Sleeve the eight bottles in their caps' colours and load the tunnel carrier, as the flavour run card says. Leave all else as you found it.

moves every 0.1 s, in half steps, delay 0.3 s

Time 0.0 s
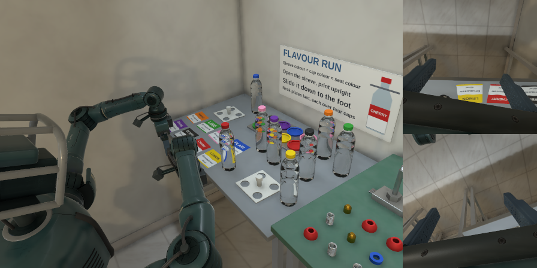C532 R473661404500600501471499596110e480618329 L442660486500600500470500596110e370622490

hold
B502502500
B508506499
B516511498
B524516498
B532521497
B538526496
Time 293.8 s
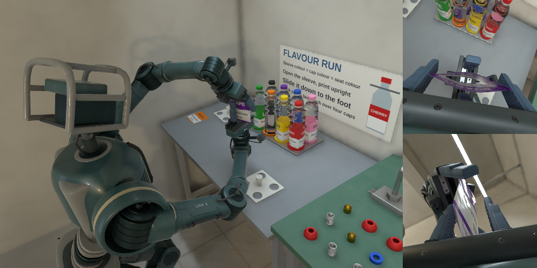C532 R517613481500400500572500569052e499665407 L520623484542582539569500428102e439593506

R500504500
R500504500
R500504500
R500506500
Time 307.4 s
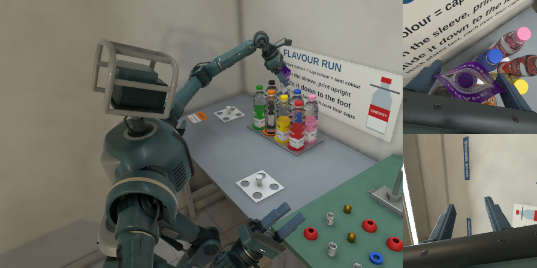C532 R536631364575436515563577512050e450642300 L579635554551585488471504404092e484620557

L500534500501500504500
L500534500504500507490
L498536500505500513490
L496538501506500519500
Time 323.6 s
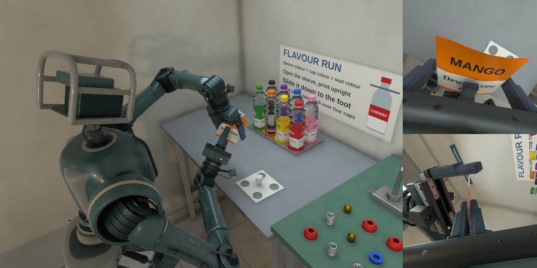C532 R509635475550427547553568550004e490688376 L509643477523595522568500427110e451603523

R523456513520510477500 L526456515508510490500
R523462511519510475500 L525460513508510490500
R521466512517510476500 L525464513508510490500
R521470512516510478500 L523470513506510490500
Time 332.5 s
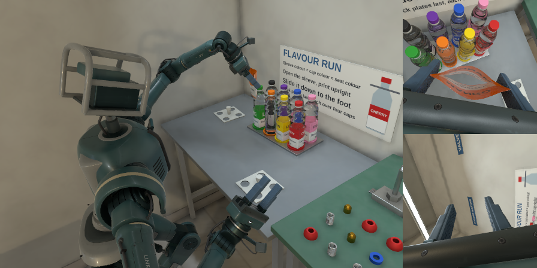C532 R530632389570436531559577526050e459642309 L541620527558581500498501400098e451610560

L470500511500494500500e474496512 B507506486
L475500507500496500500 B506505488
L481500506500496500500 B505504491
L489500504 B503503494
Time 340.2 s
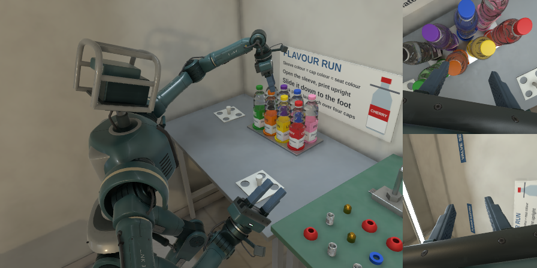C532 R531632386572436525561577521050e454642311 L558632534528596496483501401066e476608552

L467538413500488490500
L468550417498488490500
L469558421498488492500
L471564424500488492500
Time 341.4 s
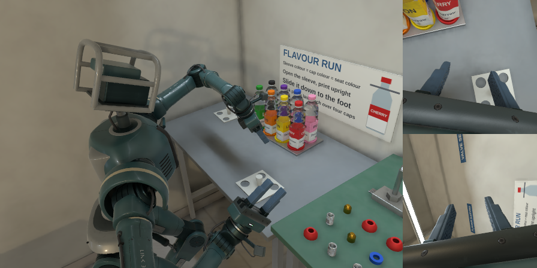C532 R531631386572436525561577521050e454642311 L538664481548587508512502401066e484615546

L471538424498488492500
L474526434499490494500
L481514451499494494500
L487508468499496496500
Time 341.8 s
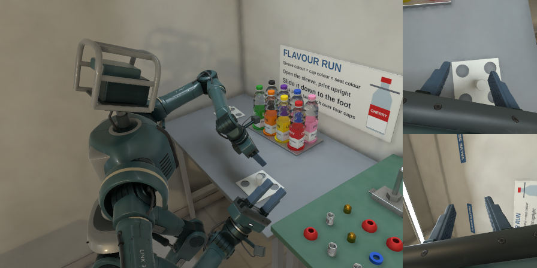C532 R531632386573436525561577521050e454642311 L532675463553584512521501402066e494618530

L495502485
hold
L500500500
hold
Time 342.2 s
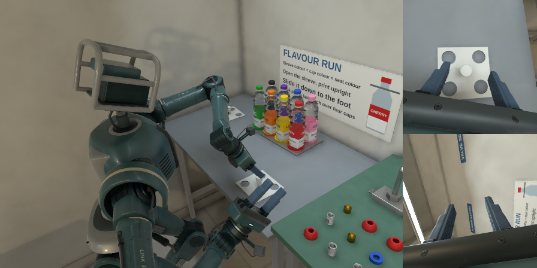C532 R531632386572436525561577521050e454642311 L529677456555582514525500403066e497620522

L500502500
L500510502
L501520504502500500478
L504534507
L508542509e501514506
L514542507
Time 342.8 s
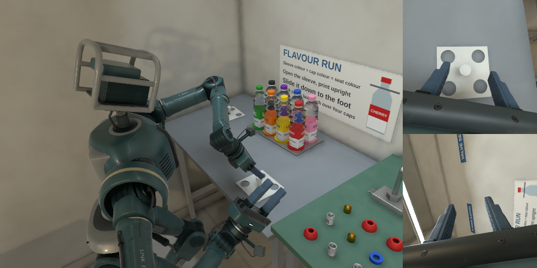C532 R531632386572436525561577521050e454642311 L529678456555582514525500403065e497621522

L515536505500502498500
L511528502
L509516502500500500500
L504508501
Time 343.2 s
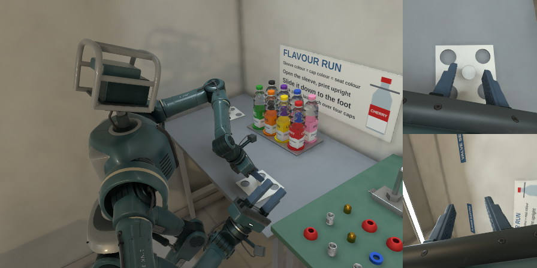C532 R531632386572436525561577521050e454642311 L531687457555582514524500403044e498625522

hold
hold
L500500500500500500460
L500500500500500500460
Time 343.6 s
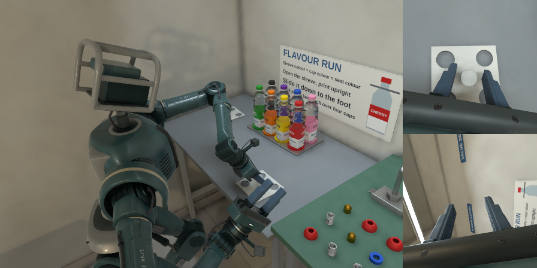C532 R531632386572436525561577521050e454642311 L532690458556582514524500403044e498626522

L500500500500500500460
hold
hold
hold
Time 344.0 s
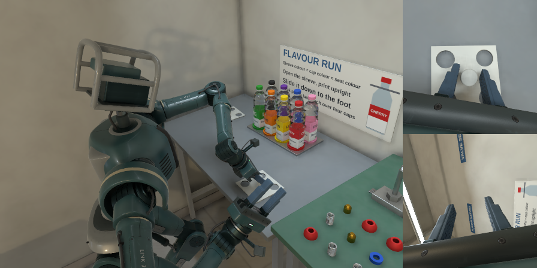C532 R531632386572436525561577521050e454642311 L532690458556582514524500403026e498626522

L500498500
L500494500
L500488500
L500476502
L503464505
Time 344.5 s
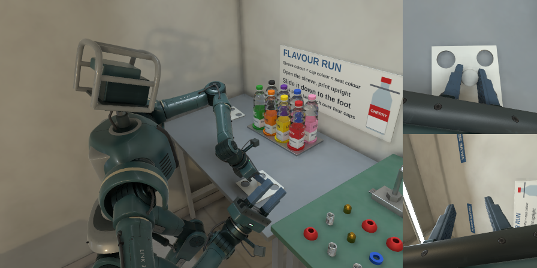C532 R531632386572436525561577521050e454642311 L532690458556582514524500403025e498626522

L508450510
L516440517500498500500
L522432528
L528426537
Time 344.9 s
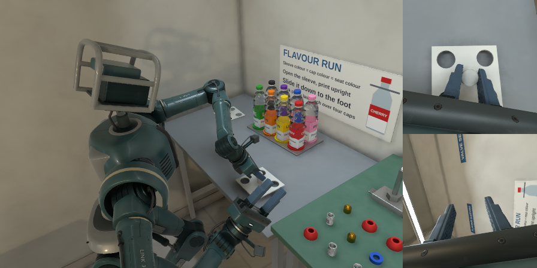C532 R531632386572436525561577521050e454642311 L533684459556582514524500403025e497622524

L531422538500498500500e477458534
L533422540
L534424542
L536422543500498500500
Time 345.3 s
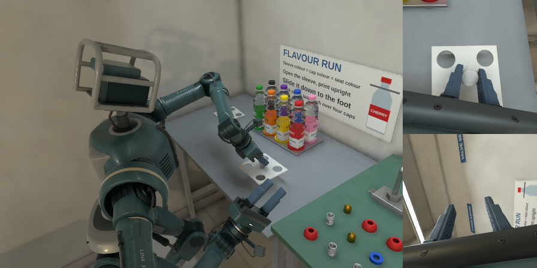C532 R531632386572436525561577521050e454642311 L538668465556582514525500403025e492614531

L536424543
L536426543500498500500
L537426547
L539430549
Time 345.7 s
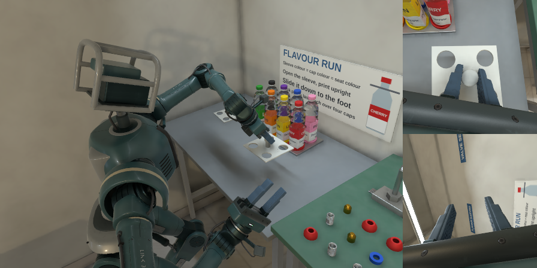C532 R531631386572436525561577521050e454642311 L546651474555582515526500403025e488608536

L542432550500498500500
L542436552
L545438556502498498500
L547444557502498498500
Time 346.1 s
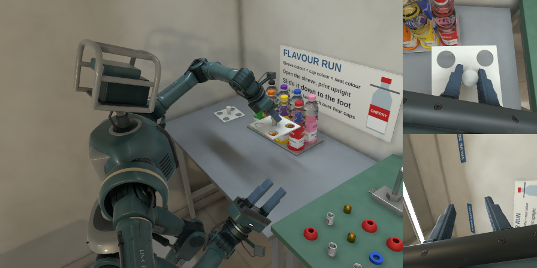C532 R531632386572436525561577521050e454642311 L554636485555582515527500404025e484604539

L550452561500498500500
L553464564500498500500
L554478568
L556492570500498498500
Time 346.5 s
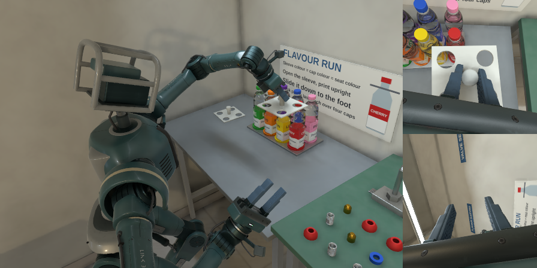C532 R531632386572436525561577521050e454642311 L564623498555582517528500404025e483601538

L556510568
L553524566
L545530558502498500500
L537532547
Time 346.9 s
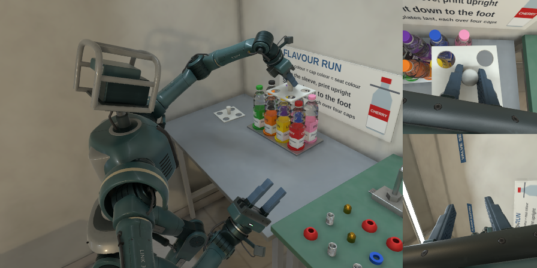C532 R531632386573436525561577521050e454642311 L576619513555582517530500404025e485603537

L525526531
L516520519
L508508509
hold
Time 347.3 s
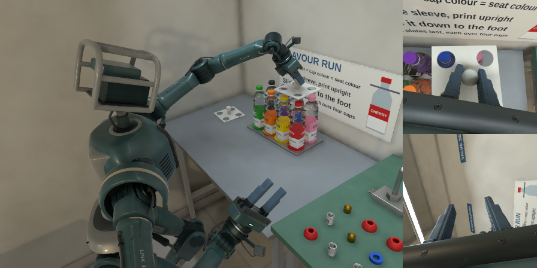C532 R531632386573436525561577521050e454642311 L585626525554582518531501405025e488607535

hold
hold
hold
L498504500
L498510500
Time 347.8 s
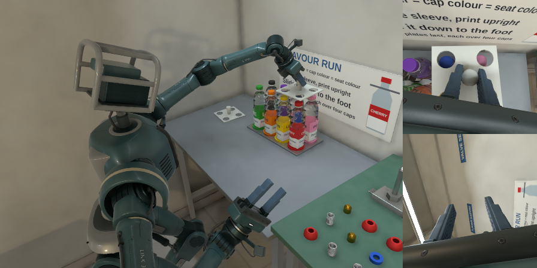C532 R531632386572436525561577521050e454642311 L586628527554582518531501405025e488607535

L498516500
L498520500500498500500
L498518500
L500516500
L500514500
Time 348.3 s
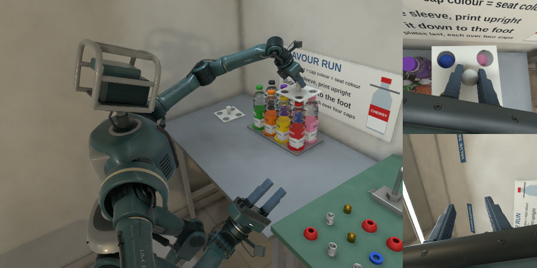C532 R531632386572436525561577521050e454642311 L586630527554582518531501405025e488608536

L500514500
L500512502
L500512502
L500508500
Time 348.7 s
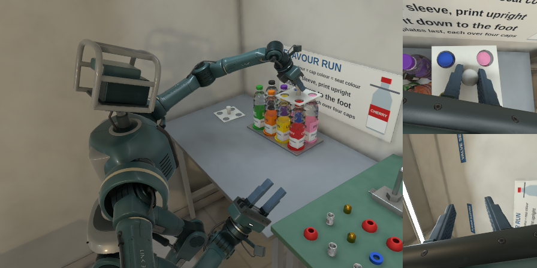C532 R531632386572436525561577521050e454642311 L586634527554582519531501405025e487610538

L500504498
L500502498
hold
hold
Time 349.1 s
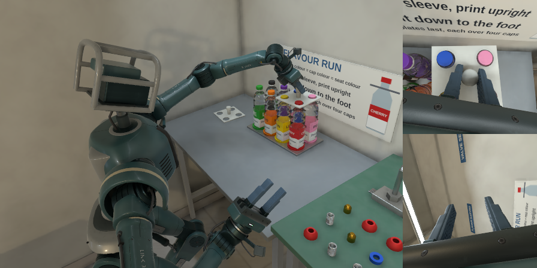C532 R531632386572436525561577521050e454642311 L586636527554582519531501405025e487611539

hold
L500504500
L500508500
L500514500
L500518500
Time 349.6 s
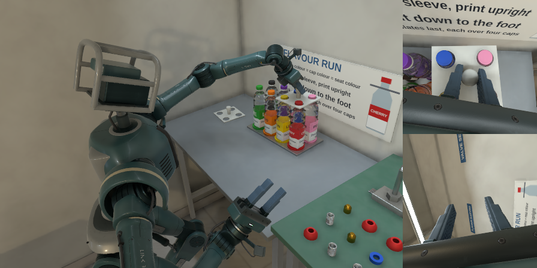C532 R531632386572436525561577521050e454642311 L586636527554582519531501405025e487612539

L500518500
L498514500
L498510500
L500508500
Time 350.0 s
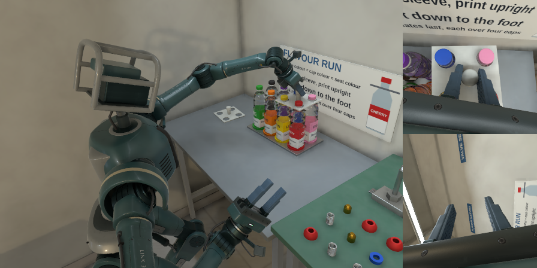C532 R531632386572436525561577521050e454642311 L586640527554582519531501405025e487613540

L502506500498500500500
hold
hold
L500504498498500500519
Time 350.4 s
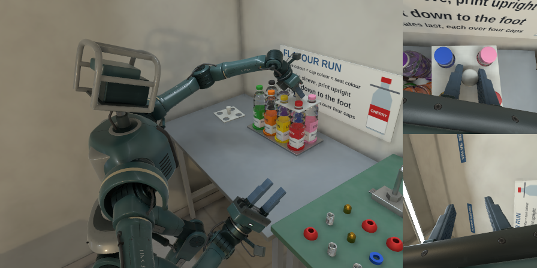C532 R530631386572436525561577521050e454642311 L586641527555582519531501405025e487614541

L500500498e498492500
L498492498
L496478499
L492468500
L488456501
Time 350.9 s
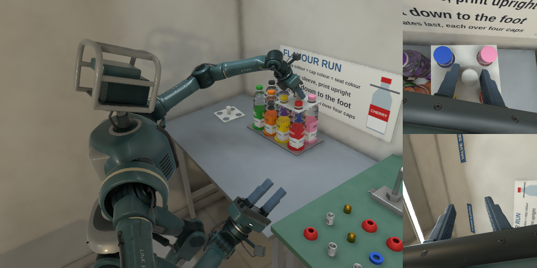C532 R531632386572436525561577521050e454642311 L585640527554582518531500405044e487612541

L482444510
L476440522500500500522
L468442540500498500500
L459446556
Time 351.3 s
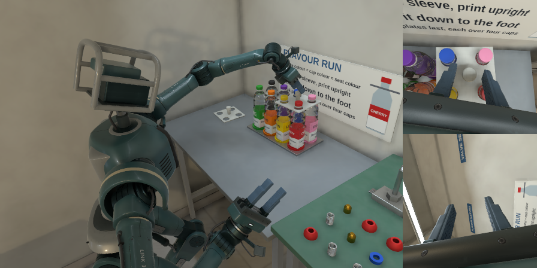C532 R531632386572436525561577521050e454642311 L583631528555582518531500405044e485608541

L454456571
L450466580
L448482583500498500500
L446494583
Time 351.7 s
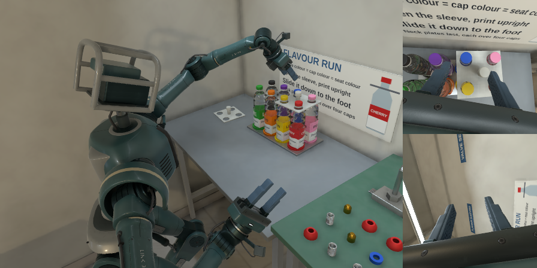C532 R531632386572436525561577521050e454642311 L574619539555582519532500405066e478605548

L446506583
L448516583498498500500
L450528582
L450536580500498502500
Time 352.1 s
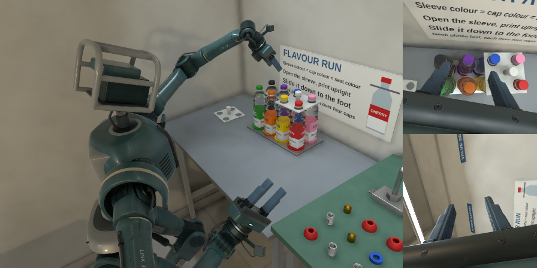C532 R531632386572436525561577521050e454642311 L562618557555582519533500406066e467607559

L451544578
L454552573500498500500
L457562568
L459566564
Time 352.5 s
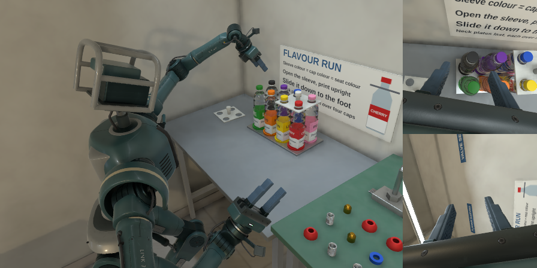C532 R531632386572436525561577521050e454642311 L551625575554582520534500406066e455614569

L462574559500498500500
L467580554
L471586547
L474590542498498500500
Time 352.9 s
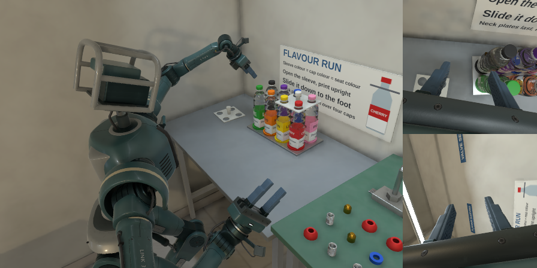C532 R531632386572436525561577521050e454642311 L541639589554582521535500406066e442622575

L477594534
L481594527
L488586519500498500500
L492574512
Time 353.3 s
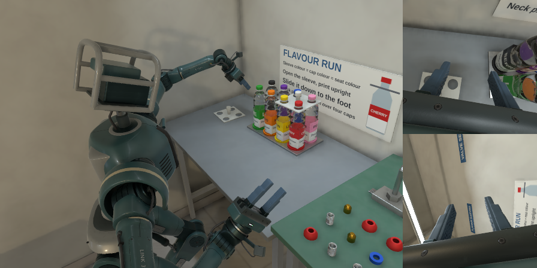C532 R531632386572436525561577521050e454642311 L535659598554582521537499407066e433629577

L495552507
L497534505
L500516500
L500504500
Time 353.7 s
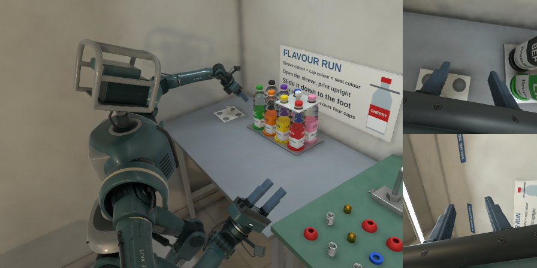C532 R531632386572436525561577521050e454642311 L533675602554582521537500407066e430632578

hold
L500500500
B500499501
B499495507
B497487517
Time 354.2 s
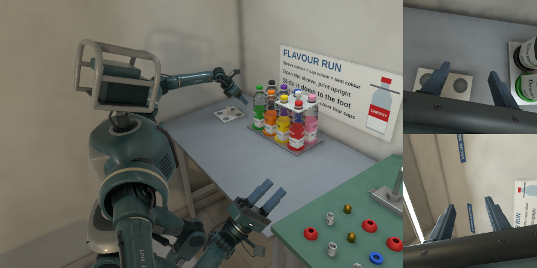C532 R531632386572436525561577521050e454642311 L533677602553582521537500407066e430632578

B495479528
B494474533
B495475532
B496481525
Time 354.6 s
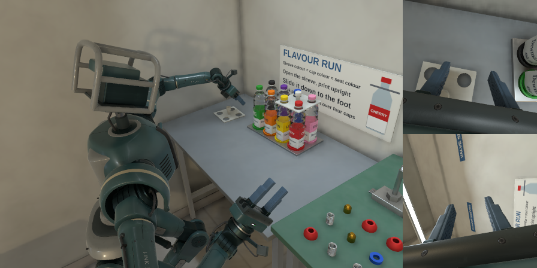C532 R533632387571436528560577524050e460642308 L525677602552582524542500409066e423632573

B498490514
hold
hold
hold
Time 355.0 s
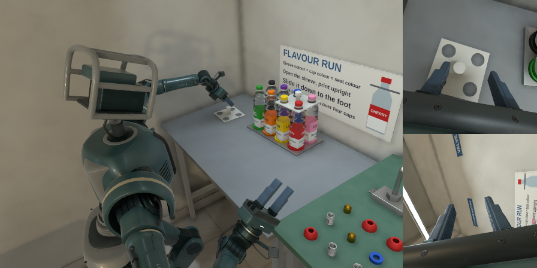C532 R536632387569436534558577528050e469642303 L512677601551582528548500413066e412632564

hold
hold
L500502502
L499508506
L501518512500500500478
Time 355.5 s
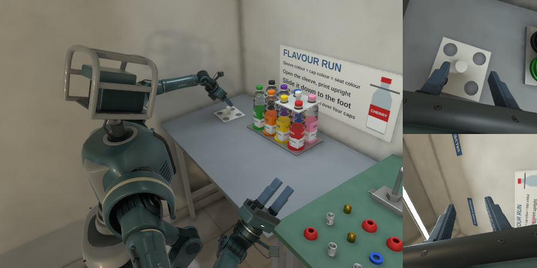C532 R536632387569436534558577528050e469642303 L512677601550582528548500412066e413632565

L504530520
L507540523
L510542518
L513538514
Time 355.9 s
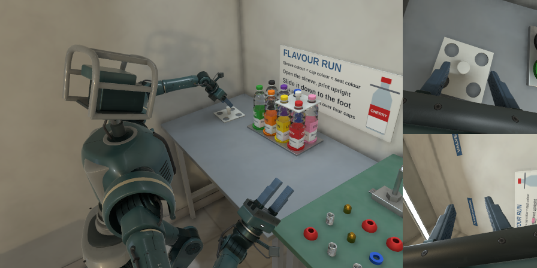C532 R536632387569436534558577528050e469642303 L512680603550582527548499413062e413632565

L512528508
L507518505
L502508502
hold
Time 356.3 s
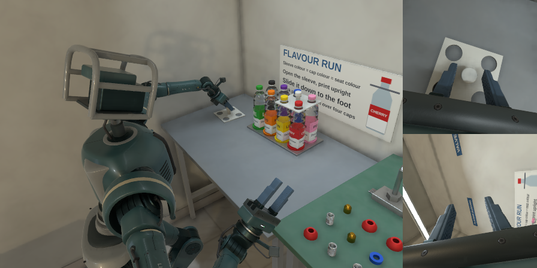C532 R536632387569436534558577528050e469642303 L515689607550582528548500412044e418634565

hold
L500498500500500500460
L500498500500500500460
L500500500500500500460
hold
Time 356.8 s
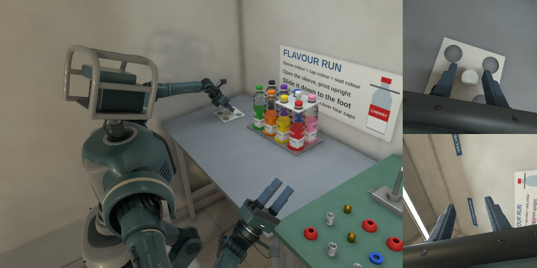C532 R536632387569436534558577528050e469642303 L515690607550582528548500412044e419634565

hold
hold
L500498500
L500492500
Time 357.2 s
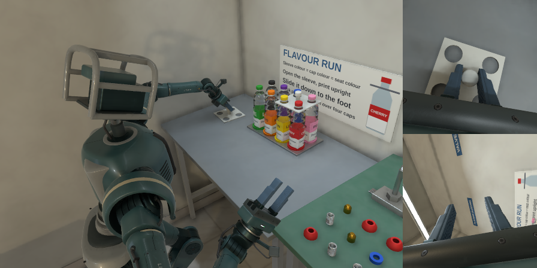C532 R536632387569436534558577528050e469642303 L515690607550582528548500412025e419634564

L500480500
L500468500
L502452498
L503438497500498500500
L505424495
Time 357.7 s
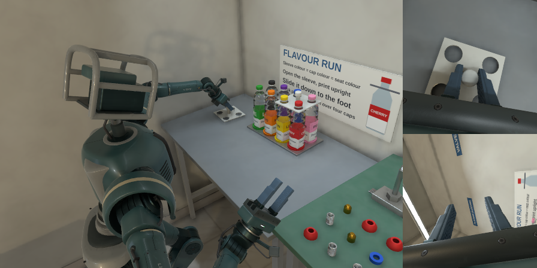C532 R536632387569436534558577528050e469642303 L515687607550582528548500413025e418634565

L509414492500498500500
L512408489500496502500
L515408486
L521410481502496500500
